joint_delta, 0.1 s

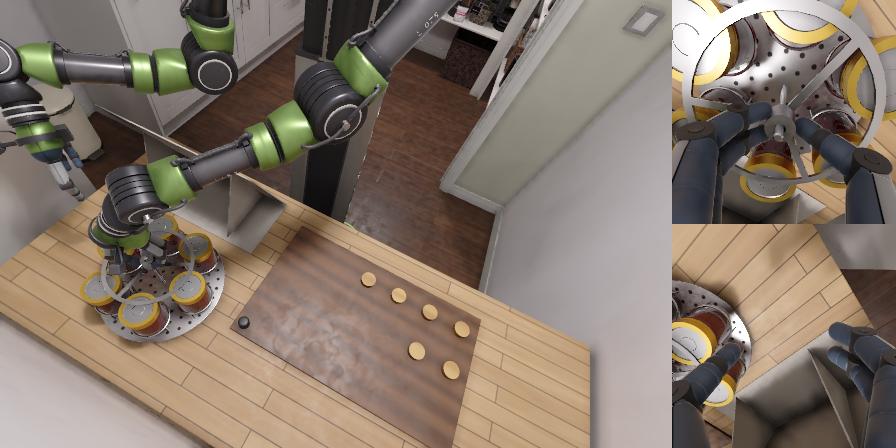R joints 50 2 101 41 -103 95, 387 -470 190, 0 0 -100, -71 -71 0, 77, tips 0 -48 146, 12 47 147, -12 47 147. L joints -48 34 45 16 -44 154, 491 -259 132, -2 4 -100, 41 -91 -4, 19, tips 0 18 144, 12 -19 146, -12 -18 146. Torso joints 807. Base. Camera 703 122 800, -56 -2 -83, -26 95 15

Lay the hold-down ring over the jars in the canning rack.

R500500500500500500501t500500500i500501500m500500500 L504476578489446515513t500508500i500493500m500492500 B500500500
